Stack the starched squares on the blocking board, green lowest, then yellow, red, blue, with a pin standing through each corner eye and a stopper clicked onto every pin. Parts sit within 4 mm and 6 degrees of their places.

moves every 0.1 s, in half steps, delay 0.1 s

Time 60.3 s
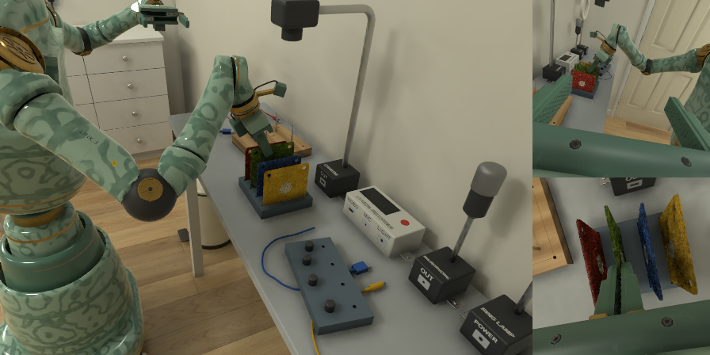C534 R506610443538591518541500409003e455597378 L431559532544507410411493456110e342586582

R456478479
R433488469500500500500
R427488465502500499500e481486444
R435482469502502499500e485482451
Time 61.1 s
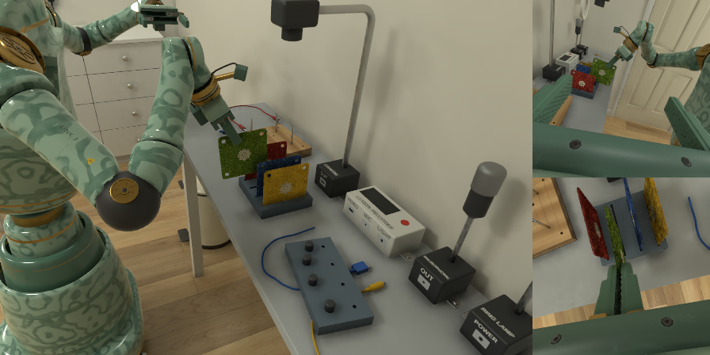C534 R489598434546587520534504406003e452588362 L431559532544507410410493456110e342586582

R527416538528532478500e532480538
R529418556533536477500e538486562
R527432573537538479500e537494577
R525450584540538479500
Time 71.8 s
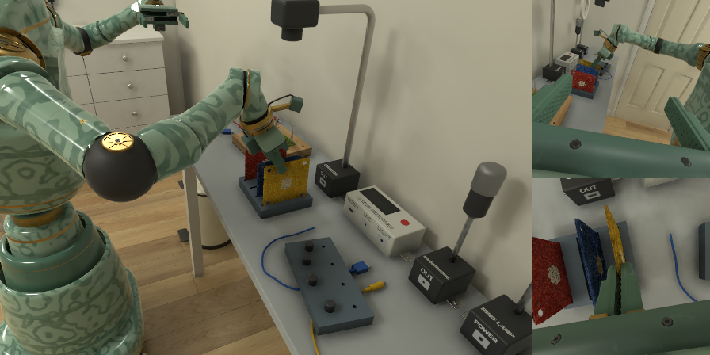C534 R514611425539590517541500409003e456568354 L431559532544507410410493456110e342586582

R453478478
R430488468
R425486465502502499500
R435476469503504498500
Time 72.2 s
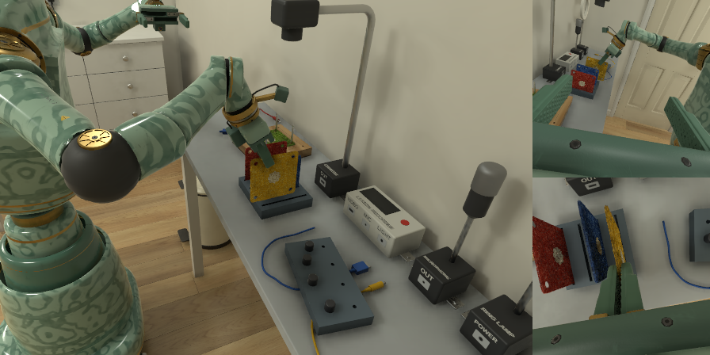C534 R505606421540590517541499409003e451564347 L431559532544507410410493456110e342586582

R464452483509512493500
R493424501517522489500
R511410524525530486500
R520408545531534481500
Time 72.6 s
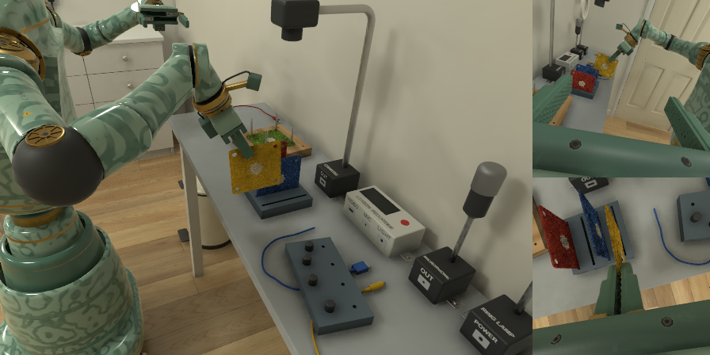C534 R496595417546586520532504405003e444559340 L431559532544507410410493456110e342586582

R522424564534536481500
R523442578536534485500
R521460592539534485500
R516476602543534484500
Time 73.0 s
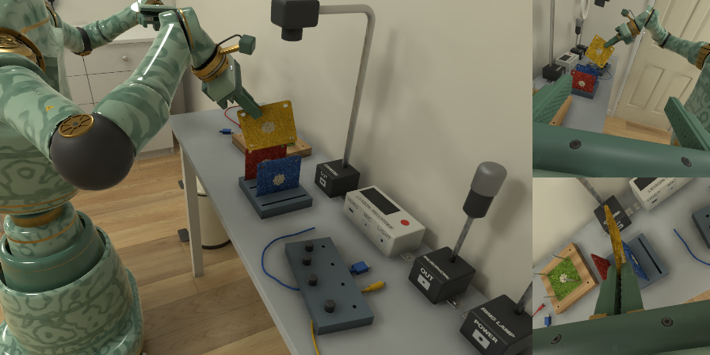C534 R501579430562574525508526404003e453559349 L431559532544507410411493456110e342586582

R511492605543532484500e549524586
R507508606543530484500
R504522603543528484500
R499532600542526485500
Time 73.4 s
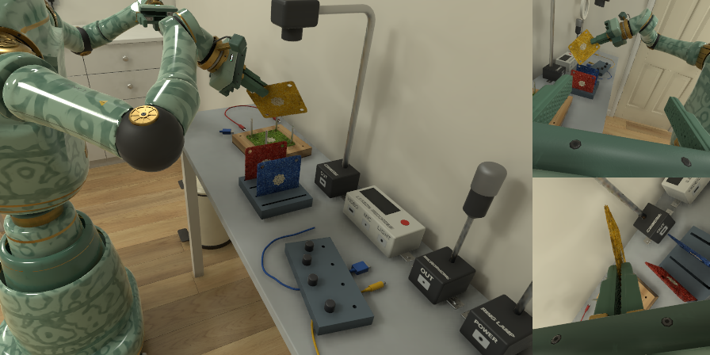C534 R504576453577558529489555417003e464564368 L431559532544507410411493456110e342586582

R497542594540524486500
R494550591541524484500
R492558585541524484500
R489564580541522484500
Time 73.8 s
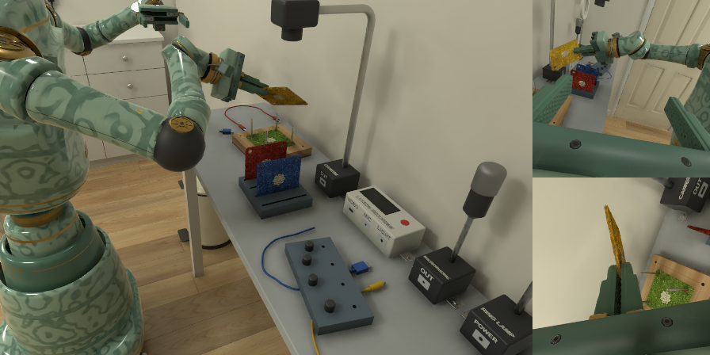C534 R504585474588540528482579442003e467579389 L431559532544507410411493456110e342586582

R487570574541520481500e469566580
R486574567541522478500e461562581
R487578558541522478500e452562578
R485576549541520478500e444556574
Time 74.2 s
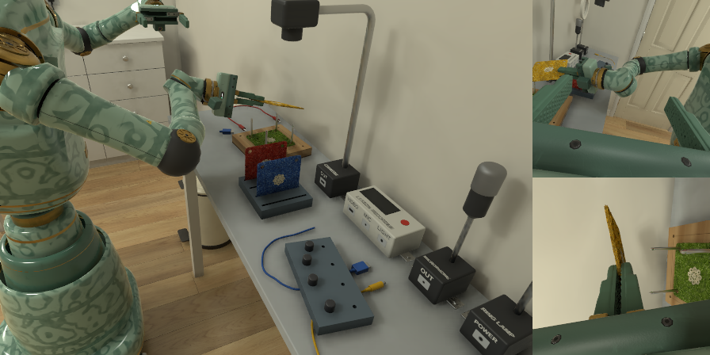C534 R502599491596519521487595473003e460594408 L431559532544507410410493456110e342586582

R486564534532516480500
R489546519522512486500
R495526506512506493500
hold
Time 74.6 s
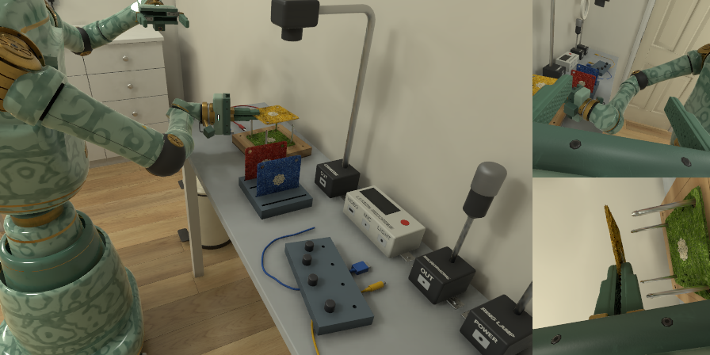C534 R500612499600501510499600499003e449603422 L431559532544507410411493456110e342586582

R499504498
hold
hold
R499504498
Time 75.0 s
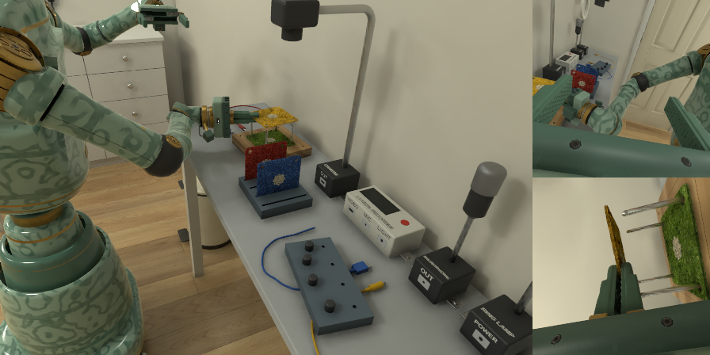C534 R500614499600500509500600500003e448604423 L431559532544507410411493456110e342586582

R498508497
R499510496
R500510497
R499510498
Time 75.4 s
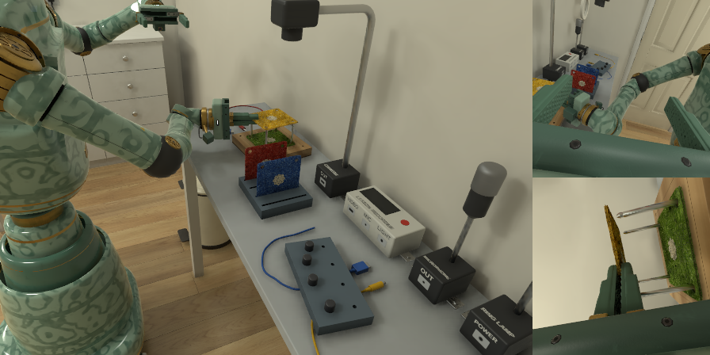C534 R500615499600500509500600500003e448604422 L431559532544507410411493456110e342586582

R499510498
R500510500
R500510500
R499510498
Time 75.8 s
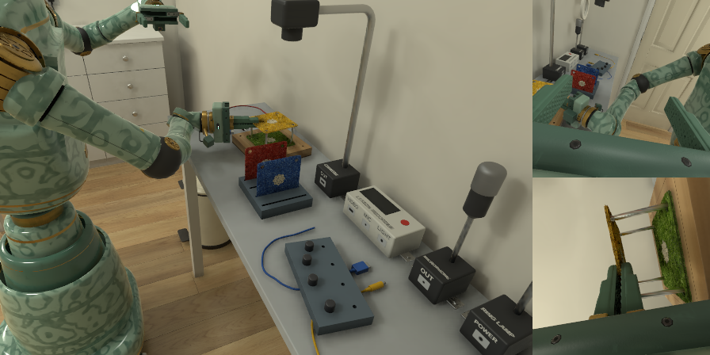C534 R500618499600500509500600500003e447605422 L431559532544507410411493456110e342586582

R499510498
hold
R500502500
hold
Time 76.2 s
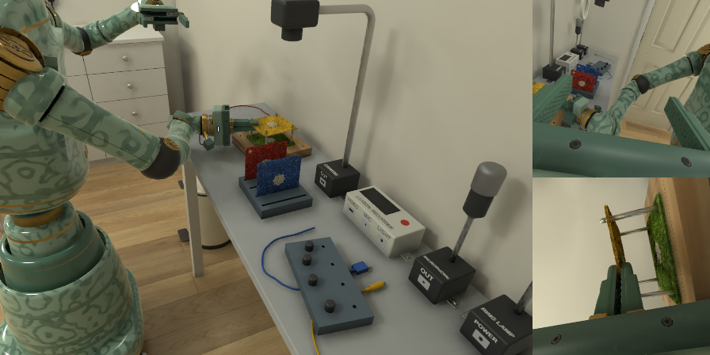C534 R500620499600500509500600500003e447606423 L431559532544507410411493456110e342586582

hold
R499510498498500504500
R499522498495500509500
R500526500491500512500
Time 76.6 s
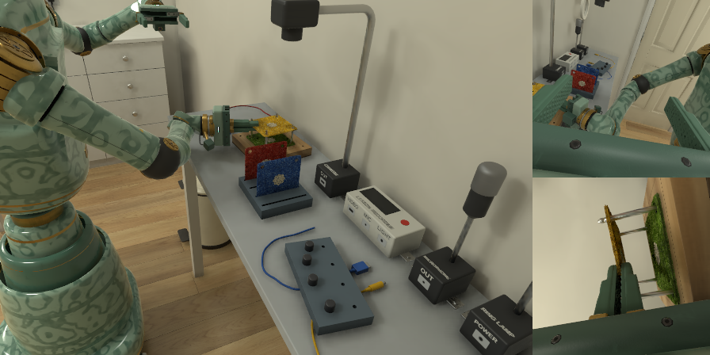C534 R500621499600501509499600499003e446606423 L431559532544507410411493456110e342586582

R500522500491500515500
R500518500493500513500e504496502
R500516500494500512500e504494502
Re501498502
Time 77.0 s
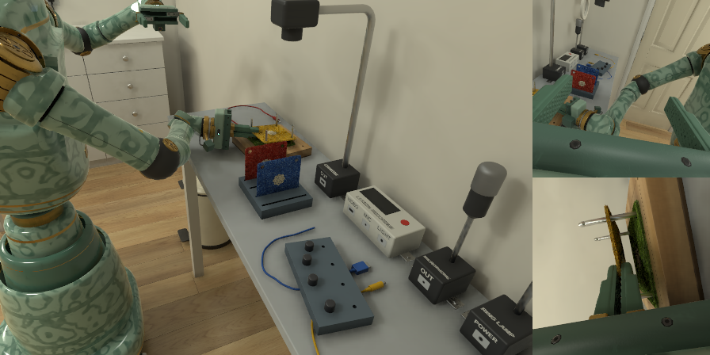C534 R500626499599512509489599493003e446606423 L431559532544507410411493456110e342586582

R497502500
hold
hold
R500498500500500500510
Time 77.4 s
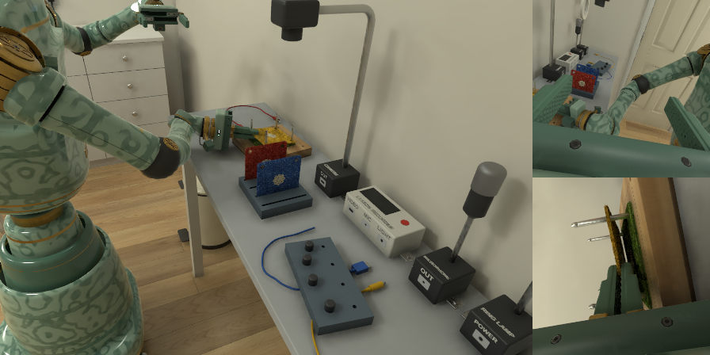C534 R500628499599515509486599492003e446606423 L431559532544507410411493456110e342586582

R500498500500500500506
hold
hold
R497498500
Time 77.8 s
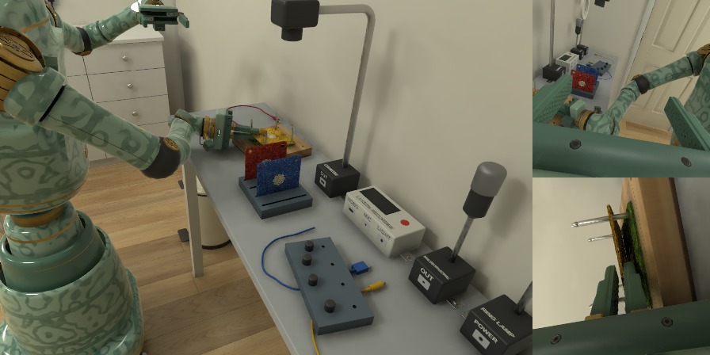C534 R500628499599515509486599492009e447606423 L431559532544507410411493456110e342586582

R488498497
R475500497
R469498496
R469494496
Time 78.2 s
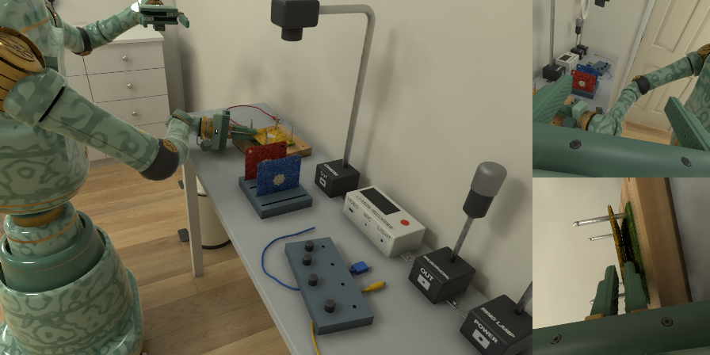C534 R497628499598515509486599492009e445607423 L431559532544507410410493456110e342586582

R466484496
R464474495498500501515
R471472495492496503500
R485474494485490504500e519490482
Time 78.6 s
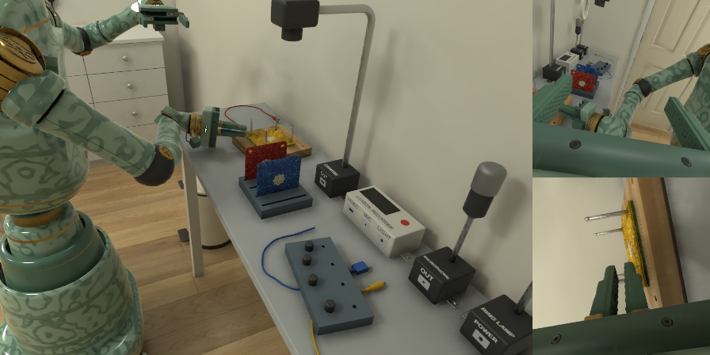C534 R490624498598516509485599491023e443610421 L431559532544507410410493456110e342586582

R497474490475482510500
R504472482464474515500
R509468473459470516500
R511468466457468516500
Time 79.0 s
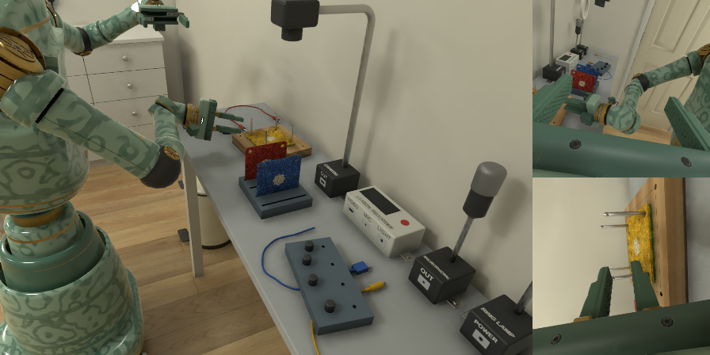C534 R488619496595525518481594471024e450606414 L431559533544507410410493456110e342586582

R515470458455466517500e555438434
R518470451457466516500e552428429
R517470444457466516500
R518472438457466516500
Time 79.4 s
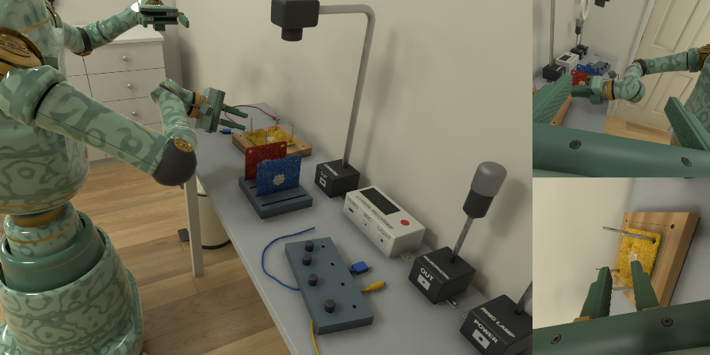C534 R491612487584544530482576437024e461593400 L431559533544507410411493456110e342586582

R520472434455464514500
R517472431455464514500
R515474428457464516500
R513476429457464516500
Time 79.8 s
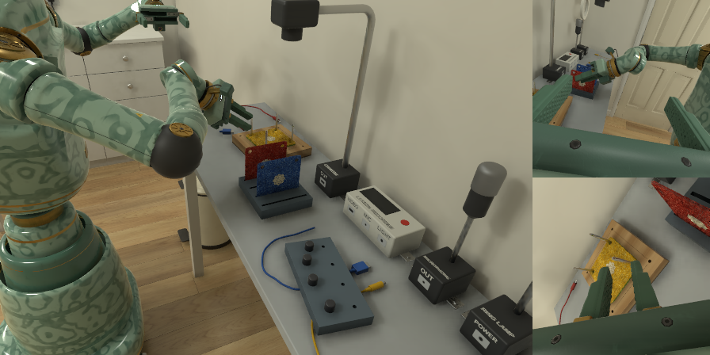C534 R495606472570563533496549413024e466577383 L431559532544507410411493456110e342586582

R513480432457462516500
R512484435459462516500
R510490444459462516500
R509494453462464517500
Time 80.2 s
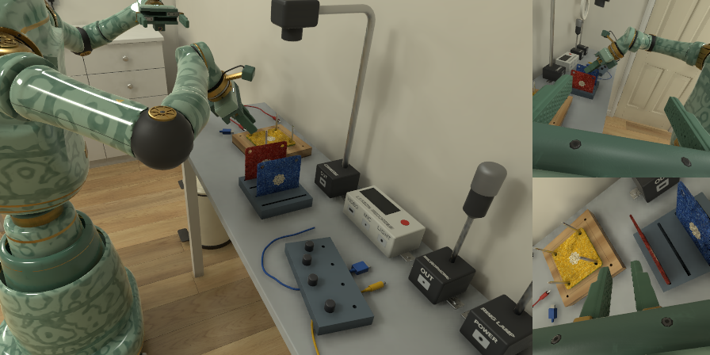C534 R497602457553580527519520404024e465565370 L431559532544507410411493456110e342586582

R507498467470472513500
R505502481479480509500
R501502492488490504500
hold
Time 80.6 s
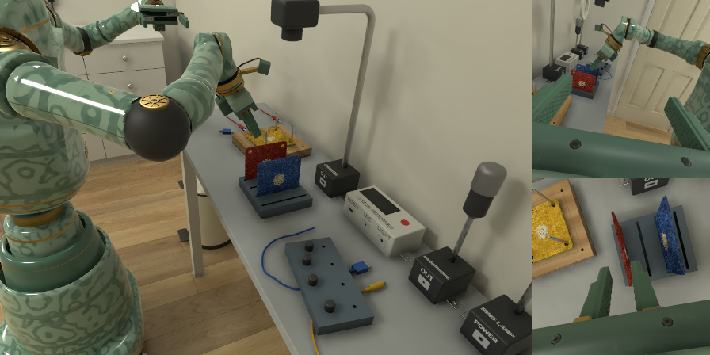C534 R499602450540590518540501408024e465561369 L431559532544507410411493456110e342586582

R500498500500500500500
hold
hold
R503520500
R507542502
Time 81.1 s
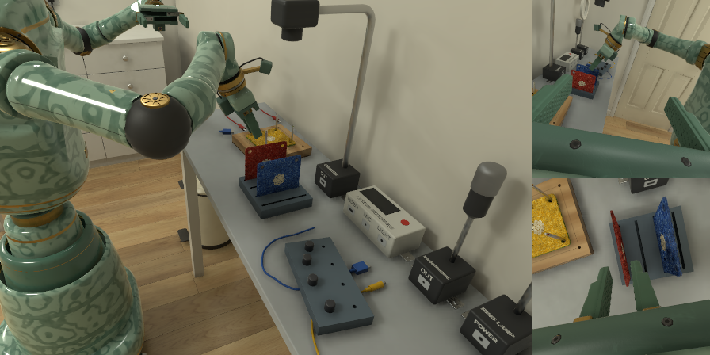C534 R499602449539590517541500409024e465560369 L431559532544507410411493456110e342586582

R508546504
R511540504500498500500
R512536506
R512530506
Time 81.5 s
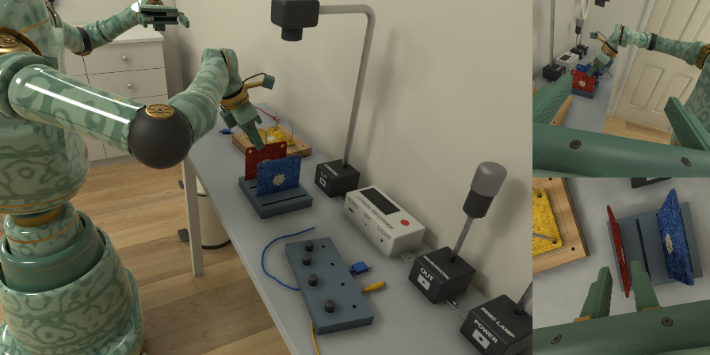C534 R501611450539591517541500409024e465565370 L431559532544507410411493456110e342586582

R507518502
hold
hold
R498498501500500500476
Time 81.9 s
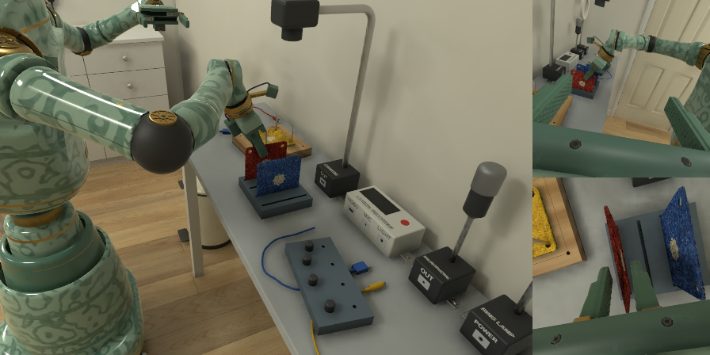C534 R503616451539591517542500409024e465568371 L431559532544507410411493456110e342586582

hold
hold
hold
hold
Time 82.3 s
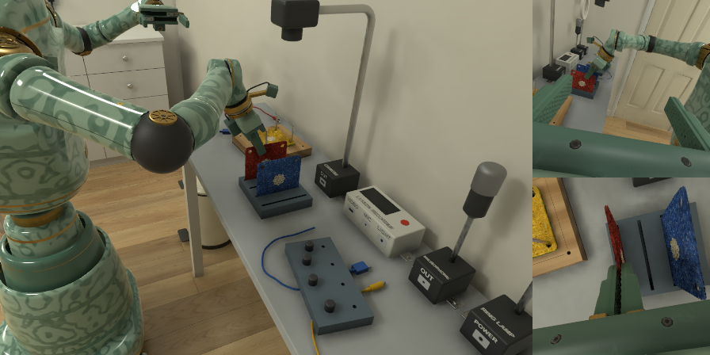C534 R503615451539591517542500409003e465568371 L431559532544507410411493456110e342586582

hold
R499480498
R500460500
R500454503503502500500
R497458510509506498500
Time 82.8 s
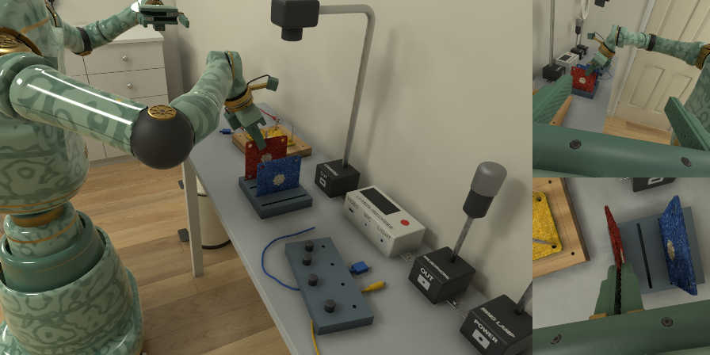C534 R503610451539590518541500409003e465566371 L431559532544507410410493456110e342586582

R494460522519512492500
R494458535529520488500
R493456546536524487500
R493456553541526484500
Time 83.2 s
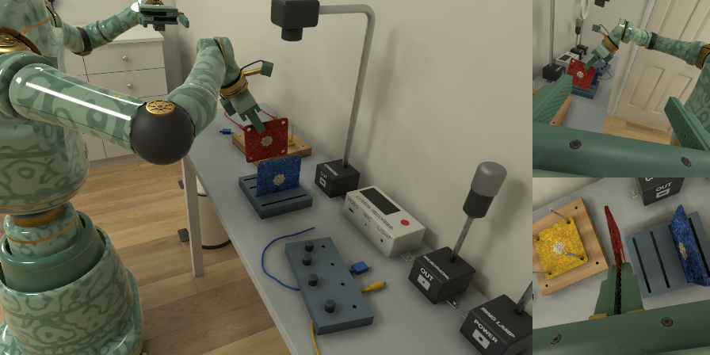C534 R502601457547584527531513406003e466564371 L431559532544507410410493456110e342586582

R494462558542530482500
R495468559543530484500
R497478561545530483500
R498486562546532482500
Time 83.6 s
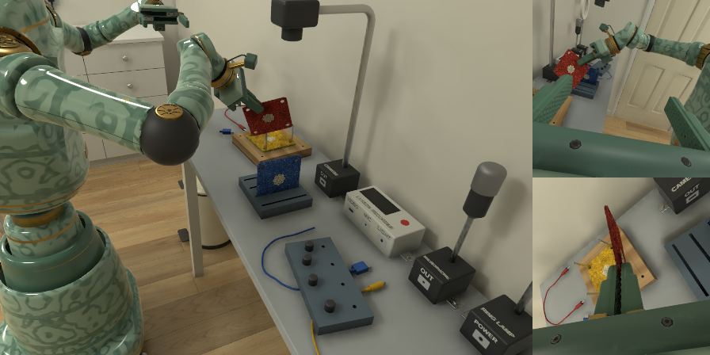C534 R501593470564567539513541410003e467567376 L431559532544507410410493456110e342586582

R500496561546532484500
R500506558546532484500
R500516556546532484500
R498522552546532484500
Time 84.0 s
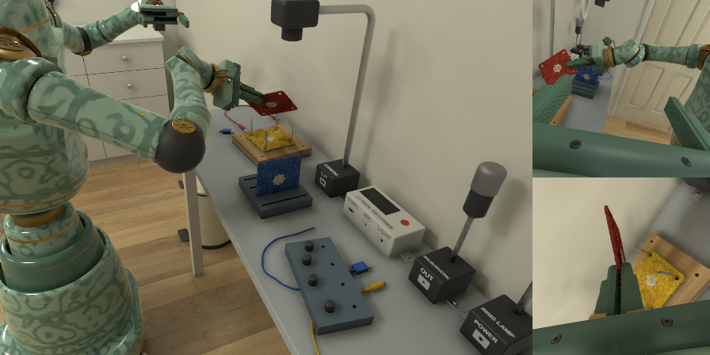C534 R501593484580544541499569428003e467579388 L431559532544507410411493456110e342586582

R497530548546532484500
R498536542546532484500
R497540535546532484500e459560565
R495546529546530484500
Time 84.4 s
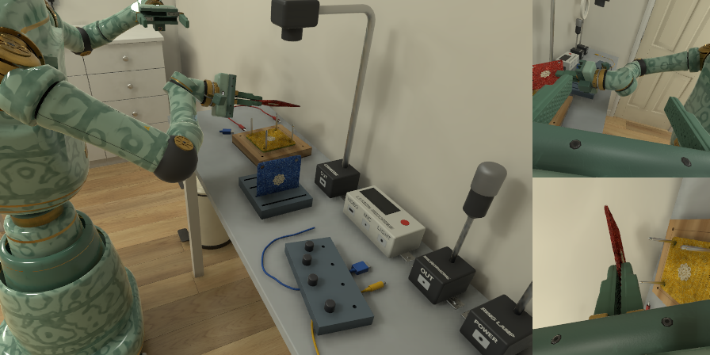C534 R501600494593521531493590458003e460594404 L431559532544507410411493456110e342586582

R496550521545528486500
R497552515543528487500
R496544508535522490500
R495534504525516493500
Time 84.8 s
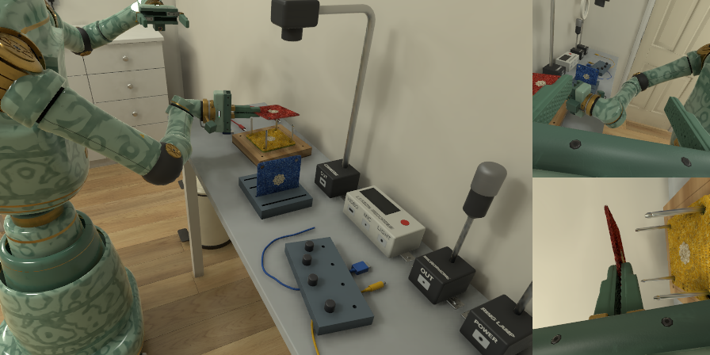C534 R500610499599503515498600492003e449606417 L431559532544507410411493456110e342586582

R497520500512508496500
hold
hold
hold
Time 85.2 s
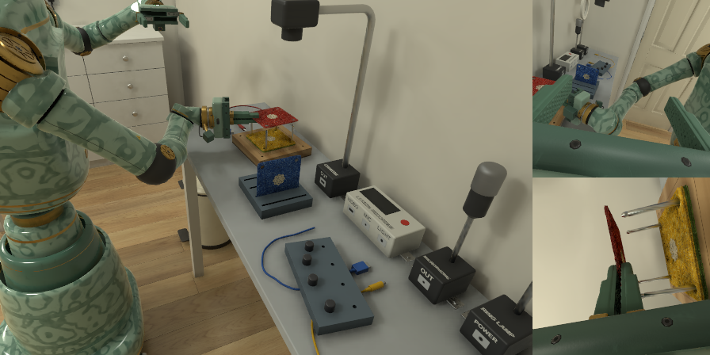C534 R500614499600500510500600500003e444609422 L431559532544507410411493456110e342586582

R500502497
R500506497501500502500
R500510497
R500510497
R500510500
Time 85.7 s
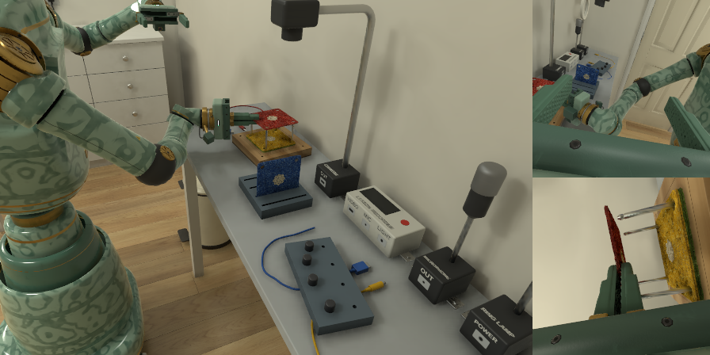C534 R500615499600500510500600501003e444609421 L431559532544507410411493456110e342586582

R500510500
R499510498
R499510498
R500510500
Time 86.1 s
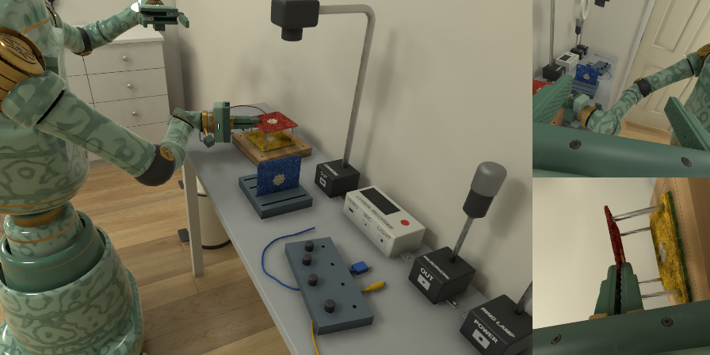C534 R500618499600500510500600500003e443610421 L431559532544507410411493456110e342586582

R500510500
hold
hold
hold
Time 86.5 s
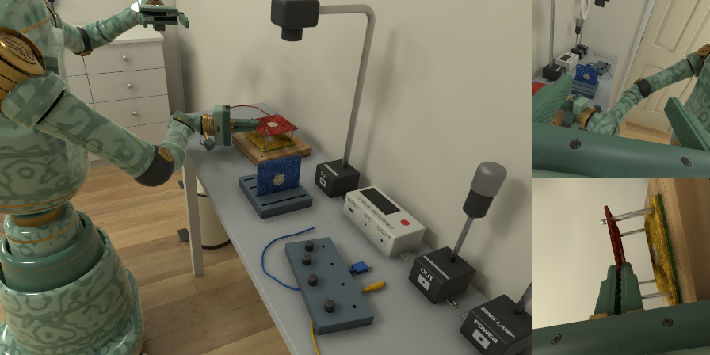C534 R500620499600500510500600500003e443610422 L431559532544507410411493456110e342586582

R500508500498502504500
R500518500496502508500
R497520500493500513500
R497520500491498515500e506496498
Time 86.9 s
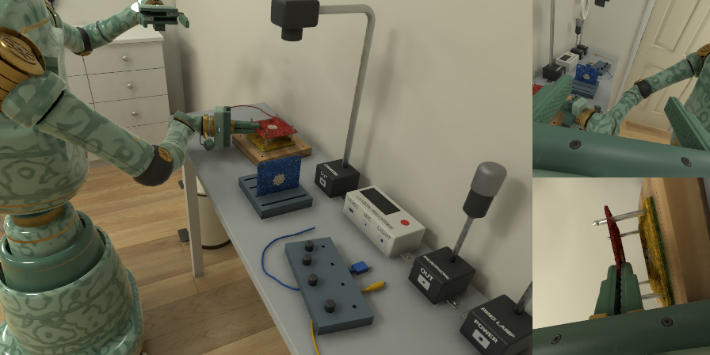C534 R501623499599505509495600498003e442610422 L431559533544507410411493456110e342586582

R500518500493500513500
R500514500494500512500
R500508500496500508500
hold
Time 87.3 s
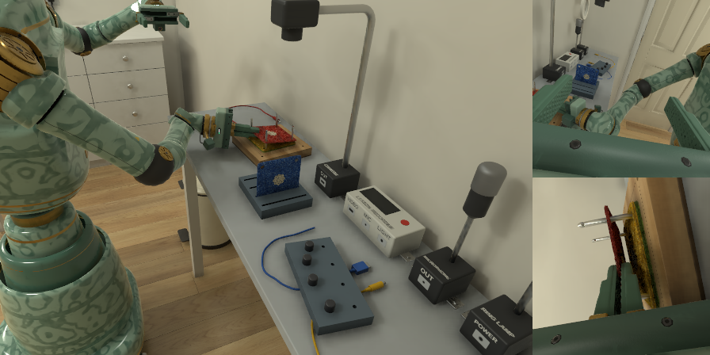C534 R500626499598515509486599493003e443610422 L431559533544507410411493456110e342586582

hold
R499498498500500500510
R499498498500500500506
hold
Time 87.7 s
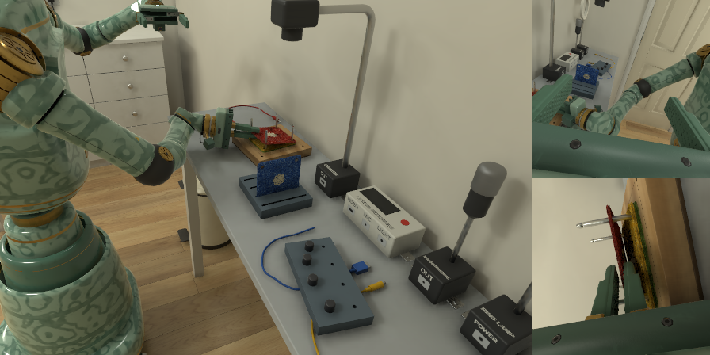C534 R500626499598516509485599492013e443610422 L431559532544507410411493456110e342586582

hold
R497498500
R486498498
R475500497
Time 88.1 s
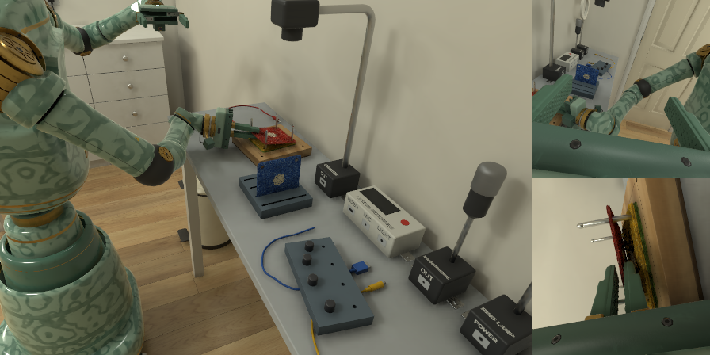C534 R500626499598516508485599492009e443610422 L431559532544507410411493456110e342586582

R470500498
R468494497
R466484496
R465472494500500500515
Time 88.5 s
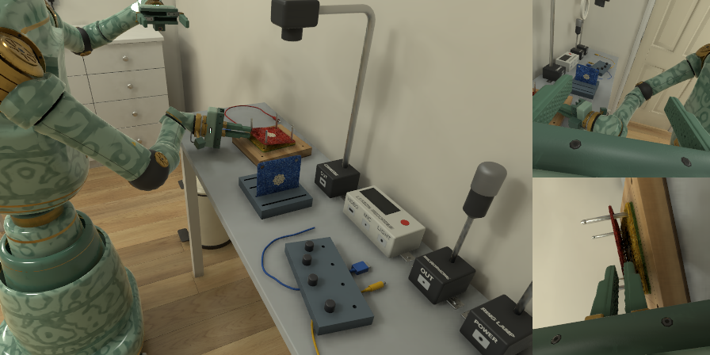C534 R493626498598516509485599492009e440612421 L431559532544507410410493456110e342586582

R474470492494496502500
R485476491485490507500
R501476482475480510500e536482462
R511474471464474513500e553470444
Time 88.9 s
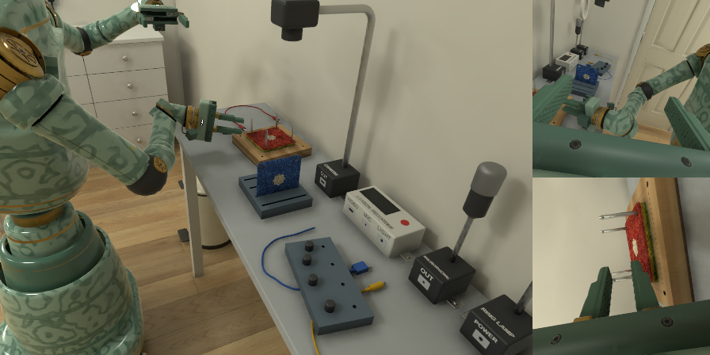C534 R488620496597521513482597483024e440614418 L431559533544507410410493456110e342586582

R516472459459470516500
R522472450455466517500
R525474440455466517500
R526474432457466516500
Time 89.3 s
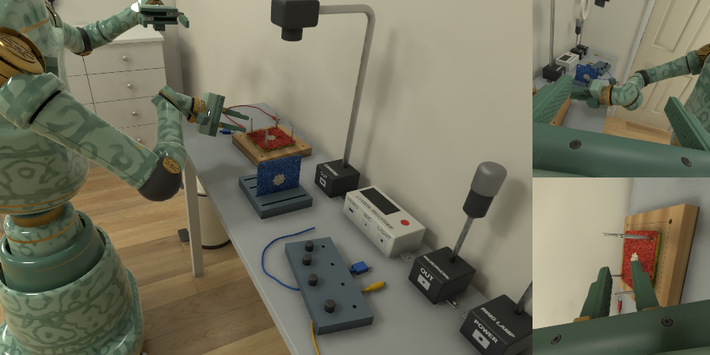C534 R492614487589538527479584449024e451606403 L431559533544507410411493456110e342586582

R528474425455466514500e544424407
R529474419455466514500
R526476414457464516500
R526476409457464516500
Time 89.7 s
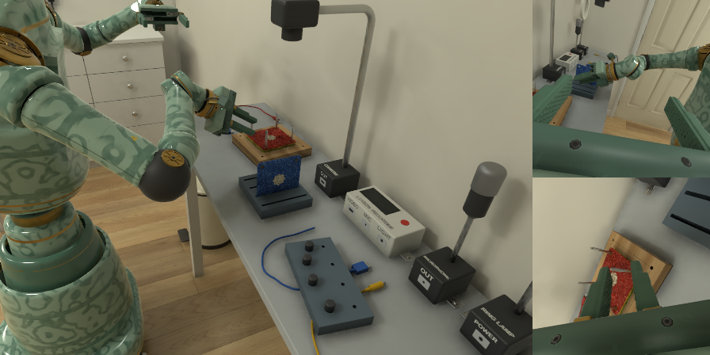C534 R498609470576557532489560421024e460591384 L431559532544507410411493456110e342586582

R524474408455464514500
R523476406457462516500
R520480408459462516500
R519482414459462516500
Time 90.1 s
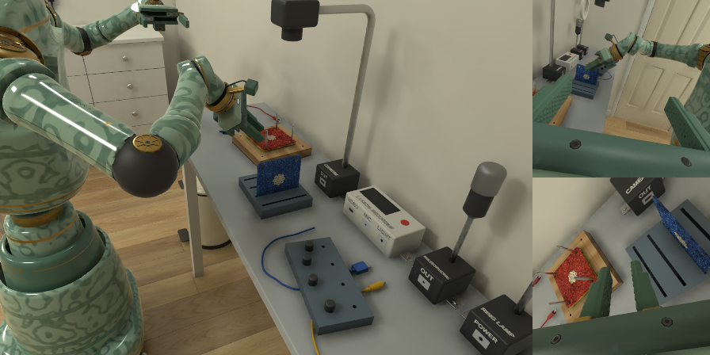C534 R503604450559575530510531405024e460574364 L431559532544507410411493456110e342586582

R518488422459462516500
R515494435462464517500
R510498454470470513500
R505500471479478509500
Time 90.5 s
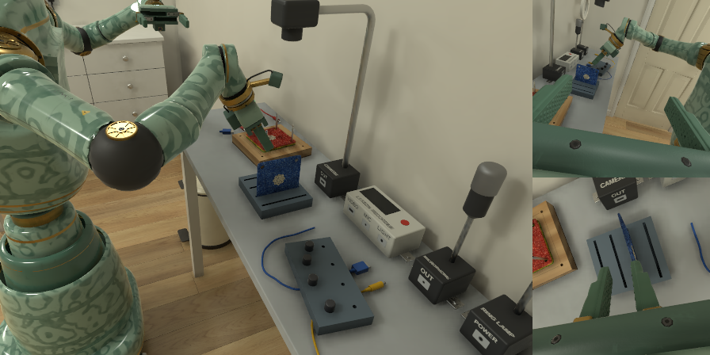C534 R506602434542588521535506406024e458565356 L431559532544507410411493456110e342586582

R502500486489490506500
R501500494497498502500
hold
hold
R502520503
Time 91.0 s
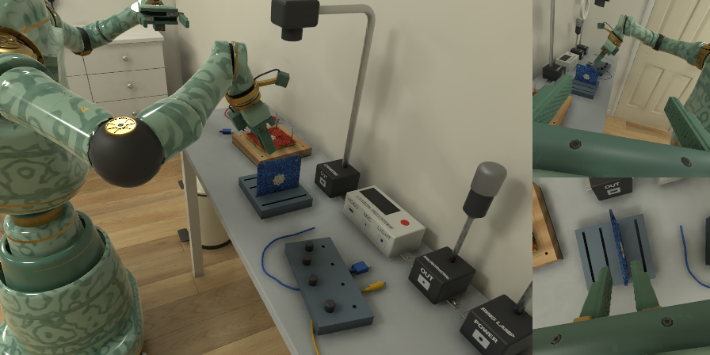C534 R507602432538591518541501409024e458564356 L431559532544507410411493456110e342586582

R508540507499500498500
R511544507
R511540507
R512534506
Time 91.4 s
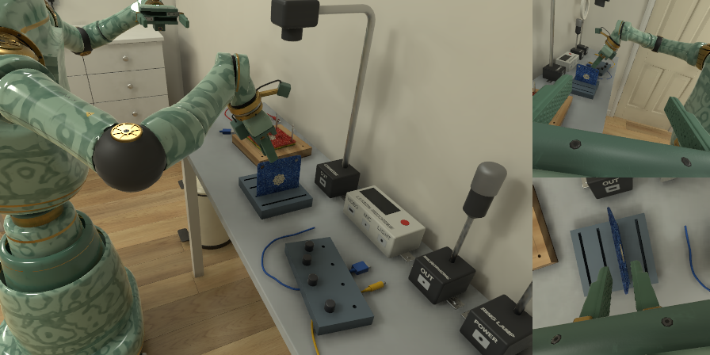C534 R508609433538591517541500409024e458567357 L431559532544507410411493456110e342586582

R512530506
R505518504
hold
hold
